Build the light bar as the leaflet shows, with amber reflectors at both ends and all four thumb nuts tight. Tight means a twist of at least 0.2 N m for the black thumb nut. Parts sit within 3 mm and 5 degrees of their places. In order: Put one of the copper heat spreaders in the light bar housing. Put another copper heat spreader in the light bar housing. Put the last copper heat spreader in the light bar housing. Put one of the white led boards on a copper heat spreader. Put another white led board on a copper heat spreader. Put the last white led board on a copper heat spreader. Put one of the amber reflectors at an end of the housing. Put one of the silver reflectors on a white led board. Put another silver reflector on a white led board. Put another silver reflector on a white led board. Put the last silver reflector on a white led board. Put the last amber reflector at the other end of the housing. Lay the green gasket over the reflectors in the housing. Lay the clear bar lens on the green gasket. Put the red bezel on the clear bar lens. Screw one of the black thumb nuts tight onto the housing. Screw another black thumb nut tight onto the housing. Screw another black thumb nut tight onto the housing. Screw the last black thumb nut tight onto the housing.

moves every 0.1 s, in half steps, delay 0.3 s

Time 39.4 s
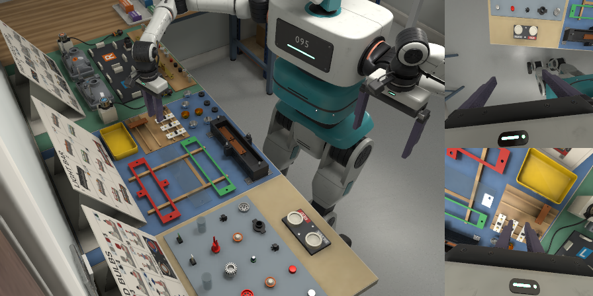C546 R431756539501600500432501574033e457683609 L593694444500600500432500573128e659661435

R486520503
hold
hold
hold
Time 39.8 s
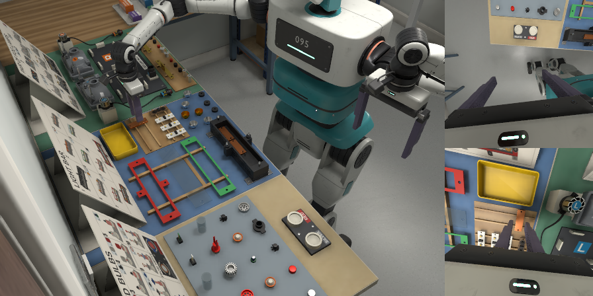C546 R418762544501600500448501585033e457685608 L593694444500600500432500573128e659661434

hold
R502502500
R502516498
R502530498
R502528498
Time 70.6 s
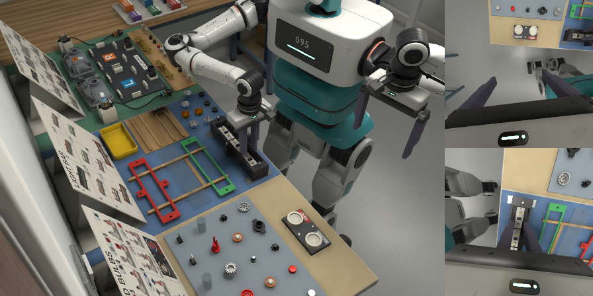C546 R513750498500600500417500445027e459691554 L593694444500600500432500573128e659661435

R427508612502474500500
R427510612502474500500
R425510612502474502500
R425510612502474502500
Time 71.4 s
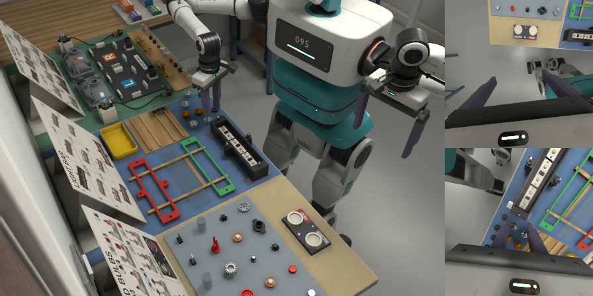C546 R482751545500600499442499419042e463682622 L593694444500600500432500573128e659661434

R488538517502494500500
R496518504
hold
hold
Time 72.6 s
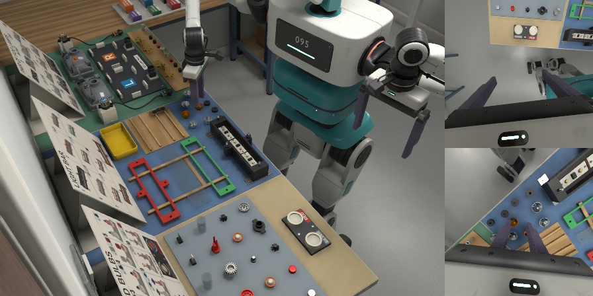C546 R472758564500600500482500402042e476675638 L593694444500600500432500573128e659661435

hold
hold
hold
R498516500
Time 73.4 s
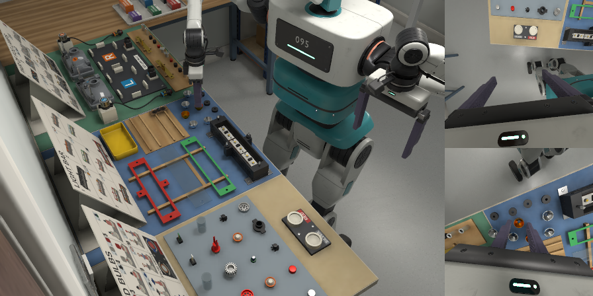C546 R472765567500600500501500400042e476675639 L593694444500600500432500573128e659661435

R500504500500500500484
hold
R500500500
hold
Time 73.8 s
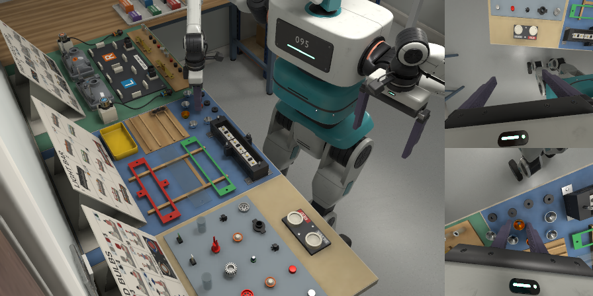C546 R472767567500600500501500400042e475676638 L593694444500600500432500573128e659661435

hold
hold
R500494500
R500472500500502500495
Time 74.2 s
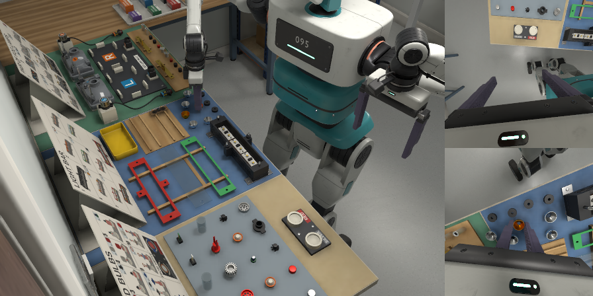C546 R472767567500600500501500400030e475676638 L593694444500600500432500573128e659661435

R502446496500506500500
R506422479500522500500
R514410458500538500500
R523418433502550498500
R533434414502558498500e422524405
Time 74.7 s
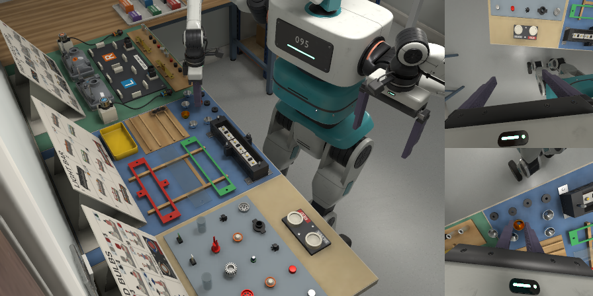C546 R472759566500600500497500400030e476675639 L593694444500600500432500573128e659661435

R544452403500562500500
R556466402500562500500
R567490409500560498500
R568514419498556500500
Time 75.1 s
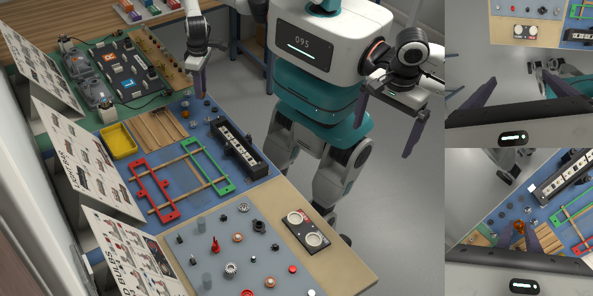C546 R478742550500600500459500409030e462679620 L593694444500600500432500573128e659661435

R554546440498550500500
R537566464498540498500e497532450
R518564484498526498500
R506546495498514500500
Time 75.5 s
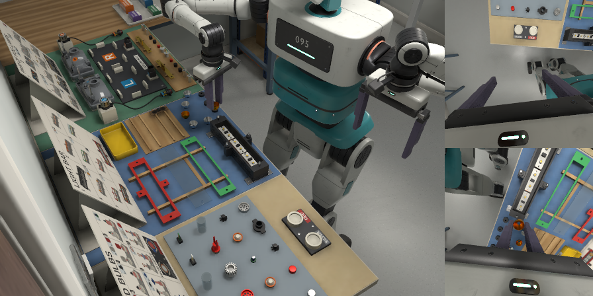C546 R492742532499600501424500435030e453686593 L593694444500600500432500573128e659661434

R502524498498508500500
R500508500
hold
hold
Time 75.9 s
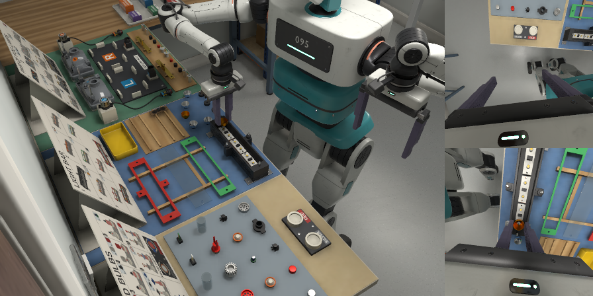C546 R495754528500600501414500449030e454690591 L593694444500600500432500573128e659661435

hold
R500502500500498500500
R500506502
R500508502
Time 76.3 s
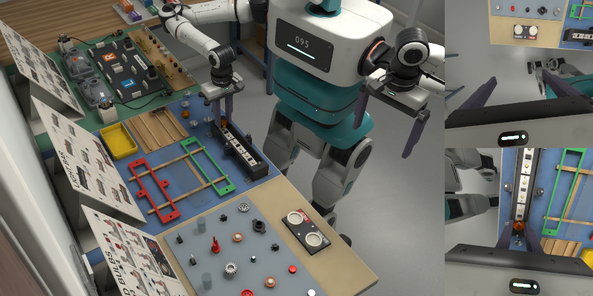C546 R495755528500600500414500450030e454690591 L593694444500600500432500573128e659661435

R500510502
R500510500
R500508500
R500508498
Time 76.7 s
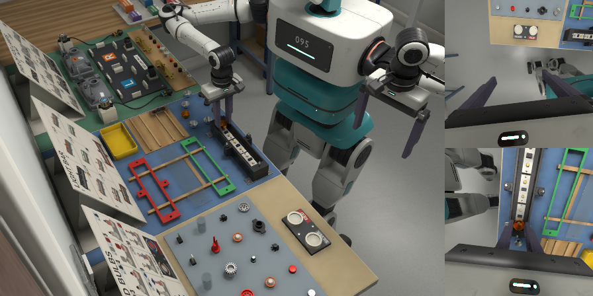C546 R495756529500600500414500449030e454691591 L593694444500600500432500573128e659661435

R500508500
R500506500
R500500500
hold
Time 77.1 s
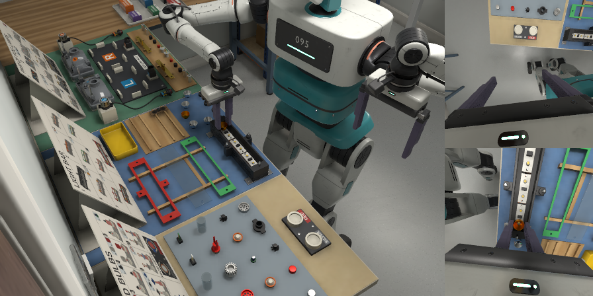C546 R495758529500600500414500449030e454692592 L593694444500600500432500573128e659661435

hold
hold
hold
hold
R500500500500500500510
R500500500500500500506
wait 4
R496492504500496500506
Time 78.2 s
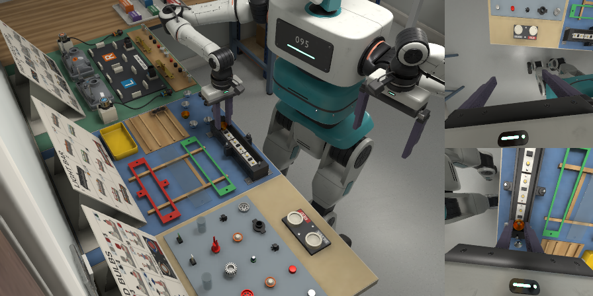C546 R495758529500600500414500449036e454692592 L593694444500600500432500573128e659661435

R489478515500488500500
R473474535500474500500
R454482561500456500500
R445500572500446500500
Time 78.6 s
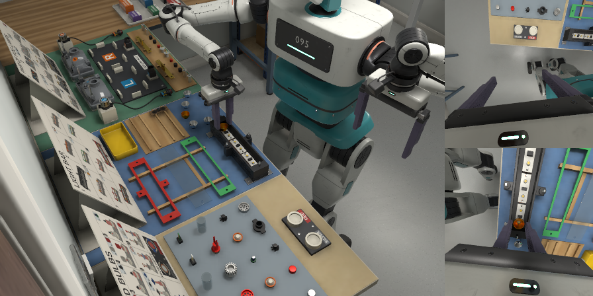C546 R495756529500600500415500447036e454690594 L593694444500600500432500573128e659661435

R449522568500448500500
R465536548502460500500
R482538522502474502500
R493528507500488502500
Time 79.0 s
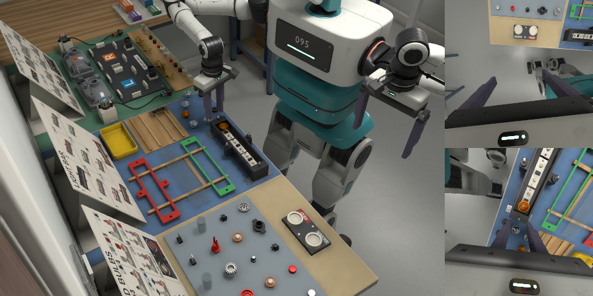C546 R485754542500600499437500422042e460685615 L593694444500600500432500573128e659661435

R498512500500496500500
hold
hold
R500500500
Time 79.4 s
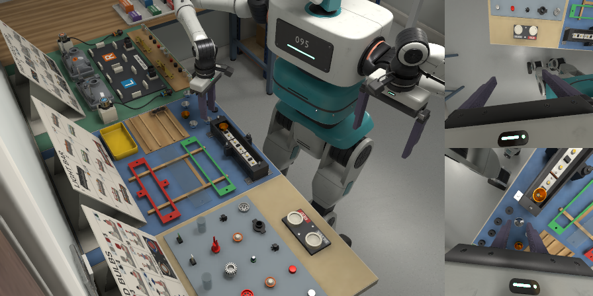C546 R481761547500600500451500413042e462685619 L593694444500600500432500573128e659661434

R500510500
R500528500
R500534500
R500524500
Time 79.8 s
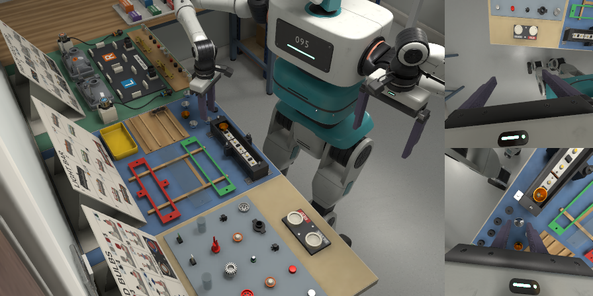C546 R481762547500600500451500413042e462685619 L593694444500600500432500573128e659661435

R500512500
R500506500
R500502500500500500484
hold
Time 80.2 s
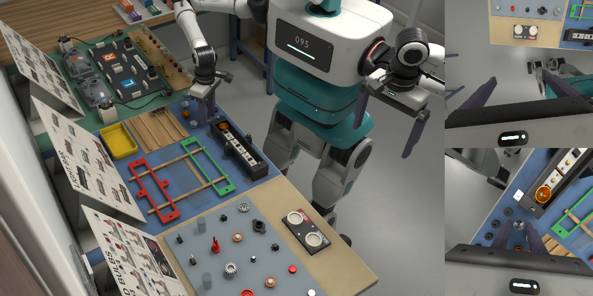C546 R481767547500600500451500413042e462687618 L593694444500600500432500573128e659661435

hold
R500500500
hold
hold
R500484500500502500500
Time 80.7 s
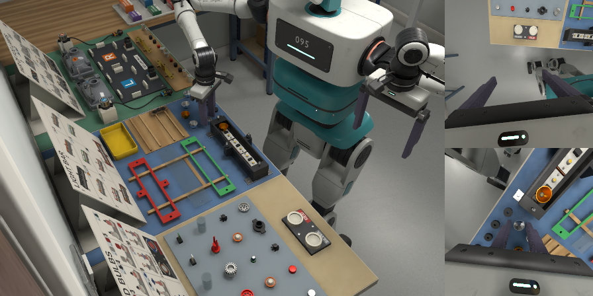C546 R481768547500600500451500413031e462687618 L593694444500600500432500573128e659661435

R500452500500504500495
R507420489500512500500
R519400474500526500500e481476468
R537412450502538500500e464486421
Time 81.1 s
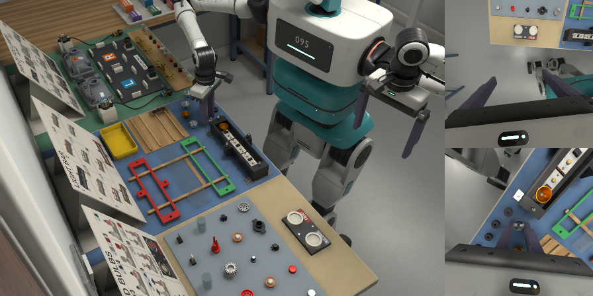C546 R481765547500600500450500413030e462686619 L593694444500600500432500573128e659661435

R558448422502544500500e455504374
R567488407500544500500
R567522407500540500500
R553542428498532498500
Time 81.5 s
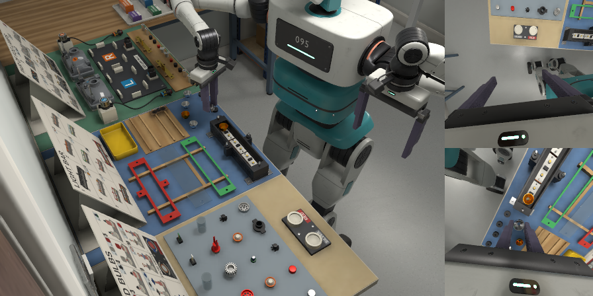C546 R487746539500600500433500426030e455683603 L593694444500600500432500573128e659661435

R530546461498520498500
R511536487498510498500
R502518498498504500500
hold
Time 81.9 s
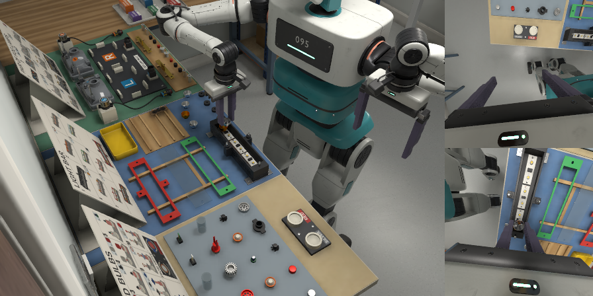C546 R499751521500600501415500447030e453691579 L593694444500600500432500573128e659661434

hold
R500500498
R500504498
R500506496
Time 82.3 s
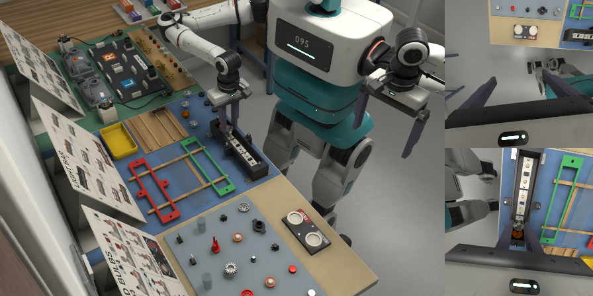C546 R500755521500600500414500449030e454692580 L593694444500600500432500573128e659661434

R502508496
R500508498
R500508500
R500508500
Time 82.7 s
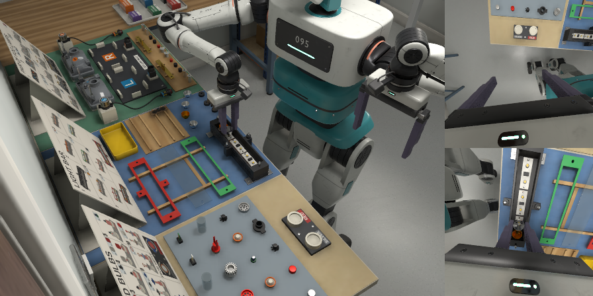C546 R500756520500600500414500449030e454692579 L593694444500600500432500573128e659661434

R500510500
R500508502
R500500500
hold
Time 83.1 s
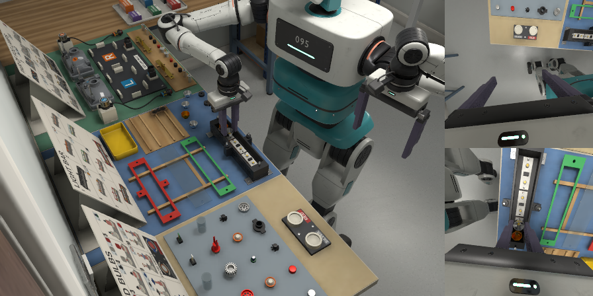C546 R500757520500600500414500449030e454693579 L593694444500600500432500573128e659661434

hold
hold
hold
hold
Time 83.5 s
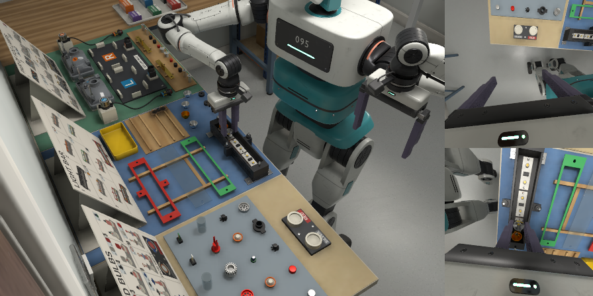C546 R500758520500600500414500449030e454693579 L593694444500600500432500573128e659661434

R500500502500500500510
R500500502500500500506
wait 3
R492484505500492500500
R479464514500480500506
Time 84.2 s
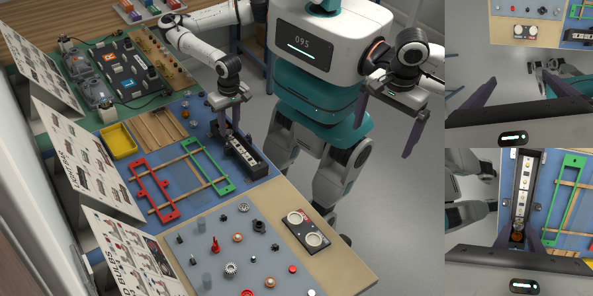C546 R500758520500600500414500449036e454693579 L593694444500600500432500573128e659661434

R453460531500458500500
R425470550500436500500
R408486562500422500500
R406500566500416500500
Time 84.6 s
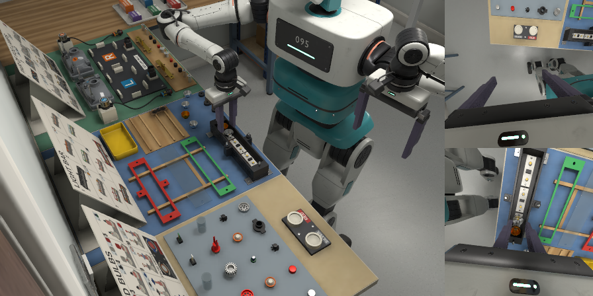C546 R495752524500600500424500435036e453689586 L593694444500600500432500573128e659661434

R414518559502420500500
R425540552502428500500
R447550536500446502500
R474546519500466502500
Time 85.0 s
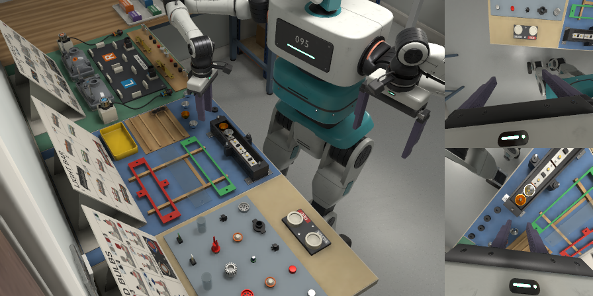C546 R475751537500600499473500404042e458684610 L593694444500600500432500573128e659661434

R492530505500484502500
R500514500
hold
hold
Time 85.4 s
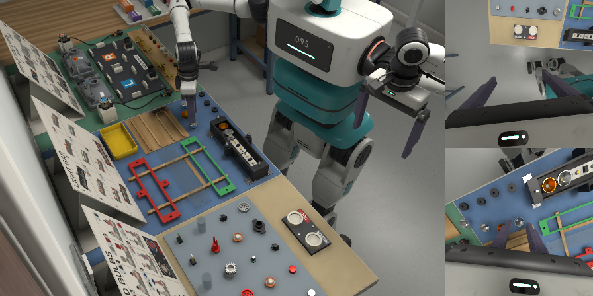C546 R468761542500600500501500400042e460684617 L593694444500600500432500573128e659661435

R500502498
R500516496
R500532496
R500530498
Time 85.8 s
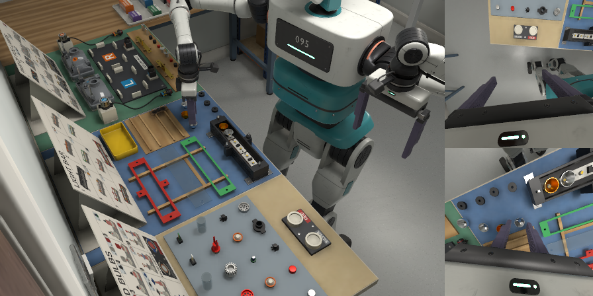C546 R468761542500600500501500400042e460685617 L593694444500600500432500573128e659661434

R500518500
R500508500
R500504500500500500484
hold
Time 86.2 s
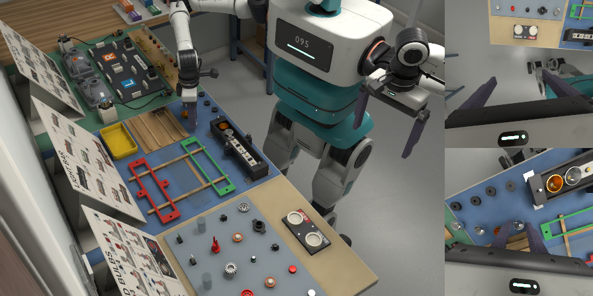C546 R468767542500600500501500400042e460687615 L593694444500600500432500573128e659661434

hold
hold
hold
hold
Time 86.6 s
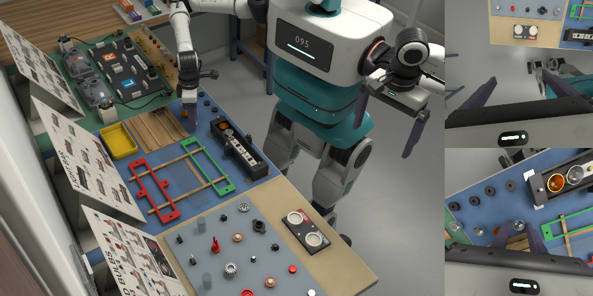C546 R468768542500600500501500400037e460687615 L593694444500600500432500573128e659661434

R500494500
R500468500500502500495
R504438498500510500500
R520414484502530500500e488476483
R541404468502548500500
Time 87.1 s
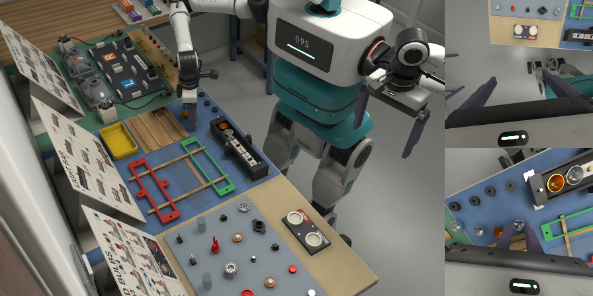C546 R468766542500600500501500400030e460686616 L593694444500600500432500573128e659661434

R567426447502562500500
R587458431500570498500
R599486422500572498500
R598506420500570498500e486516363
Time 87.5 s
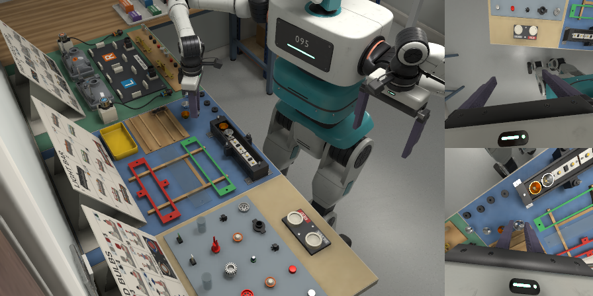C546 R474748537499600500474500403030e456682607 L593694444500600500432500573128e659661434

R593524426500564500500
R582536435498554500500
R554542458498538498500
R524542481498522498500
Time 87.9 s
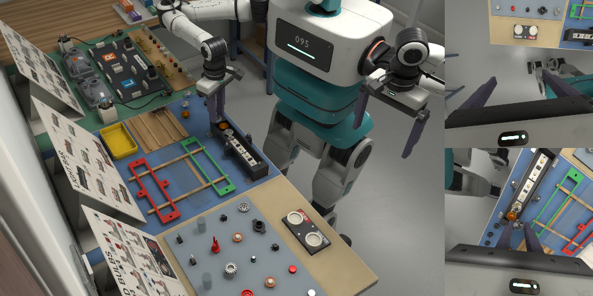C546 R495746520500600501429501429030e453686577 L593694444500600500432500573128e659661434

R508526495
R502510500
hold
hold
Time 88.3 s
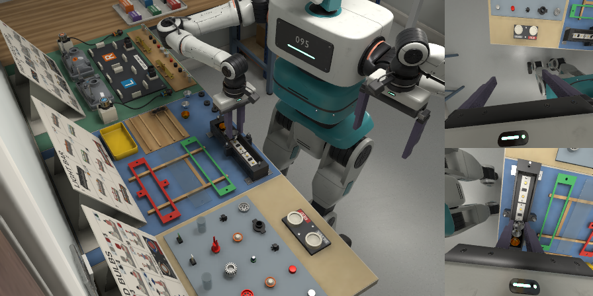C546 R505754512500600501414500449030e455692568 L593694444500600500432500573128e659661434

hold
R500502498
R500504498498502500500
R500508500
R500510502
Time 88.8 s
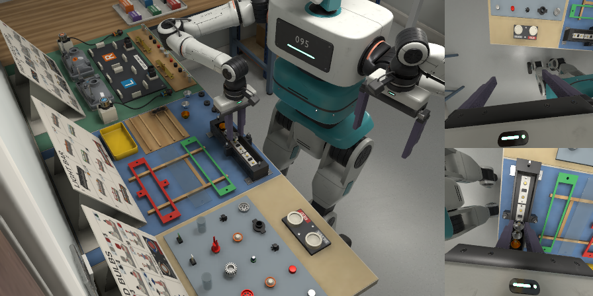C546 R505755512500600500414500449030e455692568 L593694444500600500432500573128e659661434

R500510500
R498510500
R500510500
R500510500
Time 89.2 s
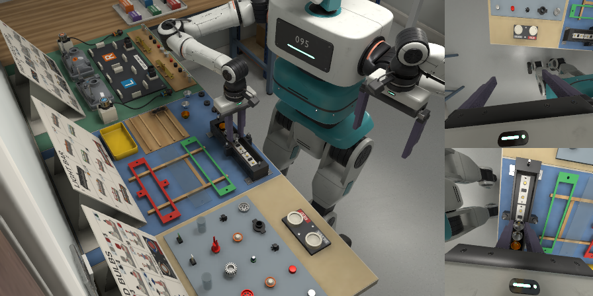C546 R505757512500600499414500449030e455693569 L593694444500600500432500573128e659661434

R500500500
hold
hold
hold
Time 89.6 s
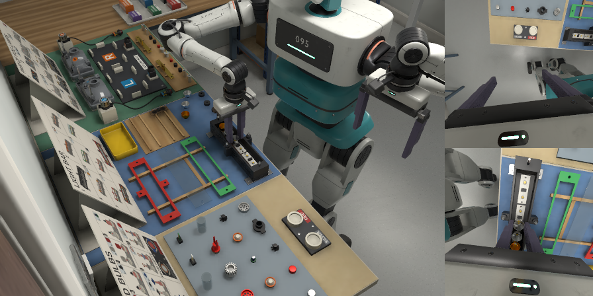C546 R505758512500600500414500449030e455694569 L593694444500600500432500573128e659661434

hold
hold
R500500500500500500510
R500500500500500500506
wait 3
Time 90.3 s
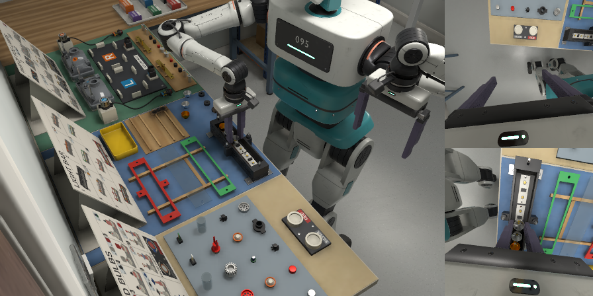C546 R505758512500600499414500449040e455694569 L593694444500600500432500573128e659661434

hold
R500496500
R498470504
R491446513502500500506
R466450542
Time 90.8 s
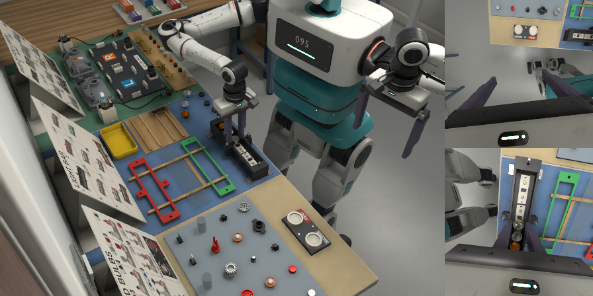C546 R505758512500600499414500449036e455693569 L593694444500600500432500573128e659661434

R441468572
R425492592
R420512601
R418522603
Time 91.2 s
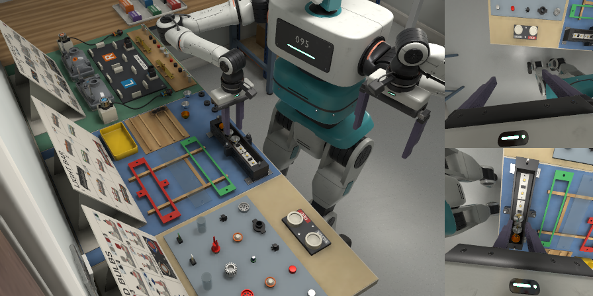C546 R500748518500600500414500449042e453688581 L593694443500600500432500573128e659661434

R418524603
R418524603
R418524603
R420524599
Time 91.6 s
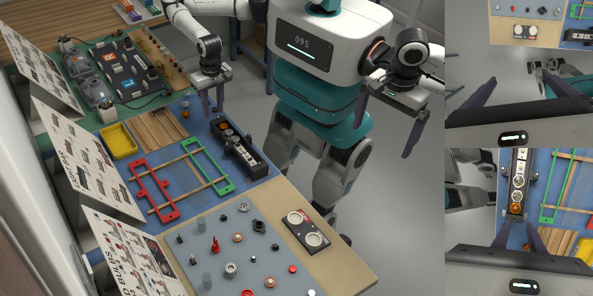C546 R483751540501600500414500449042e460683616 L593694444500600500432500573128e659661434

R429526590
R450530563500498502500
R471532535
R487520513
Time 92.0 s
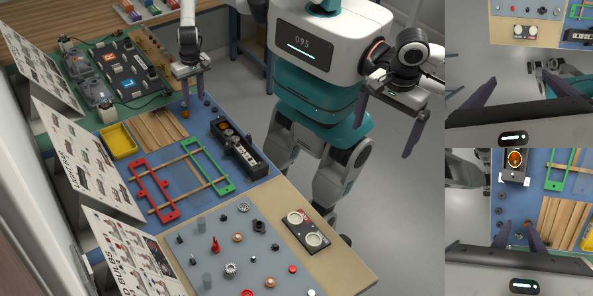C546 R465756562501600500414500450042e475676637 L593694444500600500432500573128e659661434

R496506504
hold
hold
R500518500
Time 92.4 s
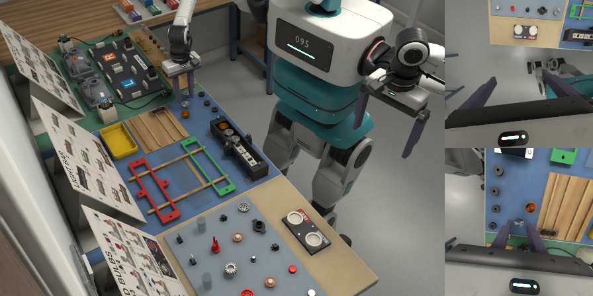C546 R460761569500600500414500449042e477674640 L593694444500600500432500573128e659661434

R500534500
R500530500
R500518500
R500508500500500500500
